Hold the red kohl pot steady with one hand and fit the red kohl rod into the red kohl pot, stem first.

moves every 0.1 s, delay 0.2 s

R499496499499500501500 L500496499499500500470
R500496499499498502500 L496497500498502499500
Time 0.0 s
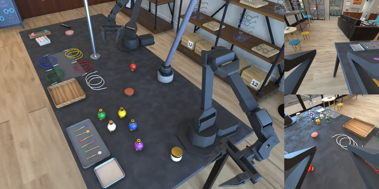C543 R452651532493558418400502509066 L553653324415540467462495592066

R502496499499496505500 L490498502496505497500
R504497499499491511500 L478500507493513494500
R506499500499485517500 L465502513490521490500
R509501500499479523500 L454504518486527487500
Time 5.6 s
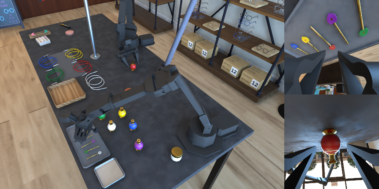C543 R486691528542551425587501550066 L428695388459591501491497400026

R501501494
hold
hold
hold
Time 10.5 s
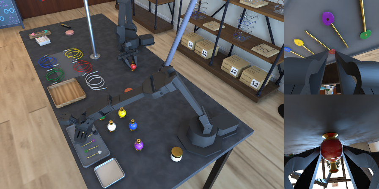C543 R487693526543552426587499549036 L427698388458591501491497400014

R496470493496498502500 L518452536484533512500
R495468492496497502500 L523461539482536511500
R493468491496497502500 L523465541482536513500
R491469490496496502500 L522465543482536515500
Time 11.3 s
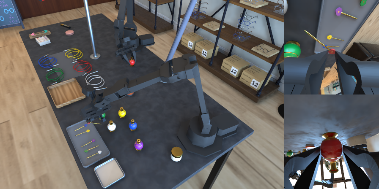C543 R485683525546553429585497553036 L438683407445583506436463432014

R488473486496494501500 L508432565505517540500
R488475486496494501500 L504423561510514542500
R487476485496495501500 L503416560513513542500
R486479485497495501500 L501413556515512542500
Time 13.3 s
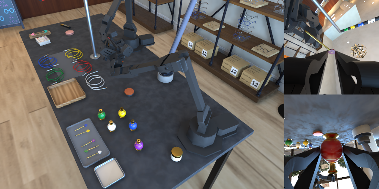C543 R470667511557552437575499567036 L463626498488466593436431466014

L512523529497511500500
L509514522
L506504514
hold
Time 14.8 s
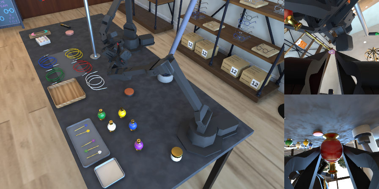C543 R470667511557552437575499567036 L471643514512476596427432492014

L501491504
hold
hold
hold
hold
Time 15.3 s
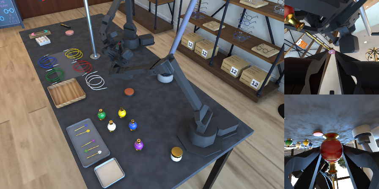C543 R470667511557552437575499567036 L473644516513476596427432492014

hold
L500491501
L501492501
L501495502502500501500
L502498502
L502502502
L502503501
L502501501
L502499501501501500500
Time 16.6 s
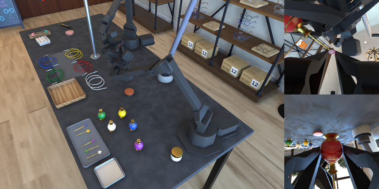C543 R470667511557552437575499567036 L473647517512475596427432492014

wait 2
L502496500
L502500499
L502505498
L502509497
L501512497
L500513497502500500500
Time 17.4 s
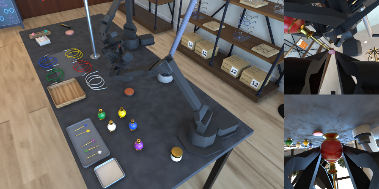C543 R470667511557552437575499567036 L473648517513475596427432492014

L499512497
L499509498
L499505499
L499500499
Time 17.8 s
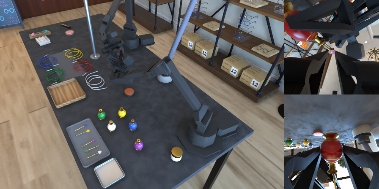C543 R470667511557552437575499567036 L473654516514475596427432493014

hold
hold
L497491499501499501510
L495489499501499501509
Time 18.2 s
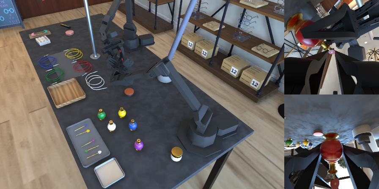C543 R470667511557552437575499567036 L473656516513475596427432493014

hold
hold
hold
hold
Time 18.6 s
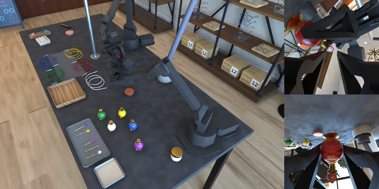C543 R470667511557552437574499567036 L473657516513475596427432493023

hold
L498487491
R500495498 L500486483
R502496500 L502482471500499502500
R506497504 L500476463498499504500
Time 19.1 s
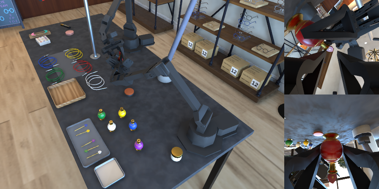C543 R470667511557552437575499567036 L473657516513476596426433493023

R514500511498501500500 L497467459496499505500
R521504517498503500500 L495462460494500506500
R528507524497506501500 L492462462492500506500
R532512528496510502500 L489464464490500506500
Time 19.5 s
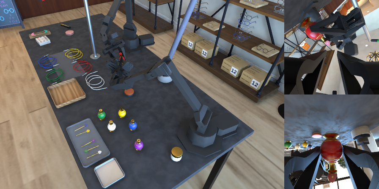C543 R472670513558552437575497566036 L473658506512481597426433497023

R531520528496512502500 L488466468490500506500
R527527525496514501500 L488467471491500506500
R520532519497513501500 L490468477494500506500
R514533514498511501500 L492467483497499507500
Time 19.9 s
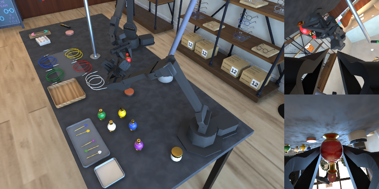C543 R482677521551552431581499559036 L470655496514494599426433506023

R508531509 L495469490499499507500
R504530506501505499500
R501522503 L499471497
R501516501
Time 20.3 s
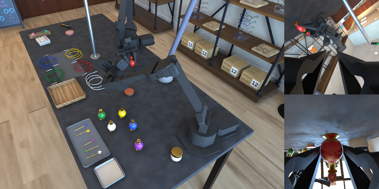C543 R486687525543551425586502551036 L467654491514500599427433510023

R502511500
R502508500
R502505500
hold
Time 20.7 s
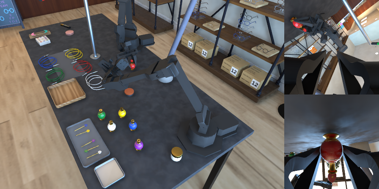C543 R486692526542551425587501549036 L467654491514501599427432511023

hold
hold
R502500500499500499530
hold
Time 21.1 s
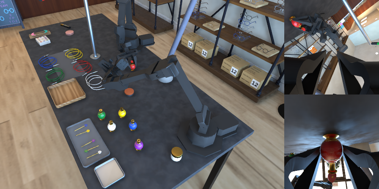C543 R486693526542551425587501549036 L467654491514501599427432511023

hold
R501500501500500500500
hold
hold
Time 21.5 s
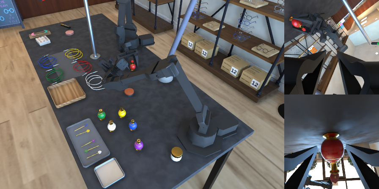C543 R486693525542551425587501549064 L467654491514501599427432511023

R500494503
R497485508
R493470514
R488453521
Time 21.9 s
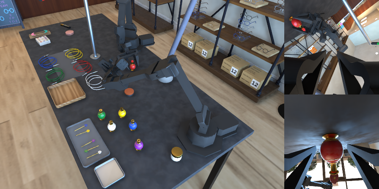C543 R486694526542551425587500549066 L467654491514501599427432511023

R485442526497500501500
R484439530
R486448527
R491465519
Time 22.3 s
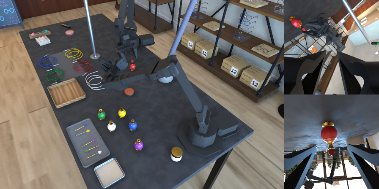C543 R483681532543551425587497548066 L467654491514501599427432511023

hold
hold
hold
hold
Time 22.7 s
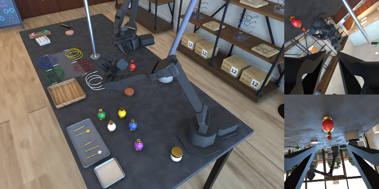C543 R481672539543552426587498549066 L467653491514501599427432511023

hold
hold
hold
hold
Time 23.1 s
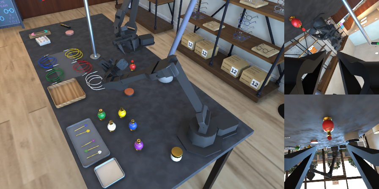C543 R481672539543552426587498549066 L467653491514501599427432511023

hold
hold
hold
hold
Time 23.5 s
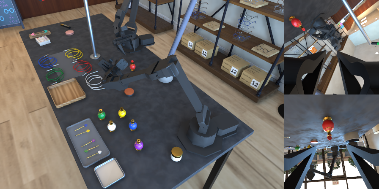C543 R481672539543552426587498549066 L467653491514501599427432511023

done
